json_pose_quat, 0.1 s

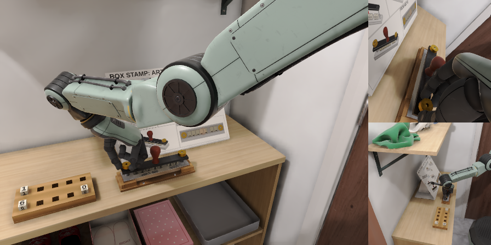R 478 410 67, 0 3 -100, 16 -99 -3, 17, tips 19 37 148, 31 75 149, 8 72 148, -13 52 68. Camera -139 291 508, 89 -6 -45, -6 -100 3
{"arm": {"position": [0.478, 0.410, 0.067], "rotation": [0.013, -0.997, -0.081, -0.003], "gripper": 0.017, "thumb": [0.019, 0.037, 0.148], "index": [0.031, 0.075, 0.149], "middle": [0.008, 0.072, 0.148], "ring": [-0.013, 0.052, 0.068]}}

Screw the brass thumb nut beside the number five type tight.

{"arm": {"position": [0.477, 0.409, 0.067], "rotation": [0.011, -0.999, -0.033, 0.000], "gripper": 0.002, "thumb": [0.022, 0.049, 0.145], "index": [0.030, 0.068, 0.147], "middle": [0.008, 0.071, 0.147]}}
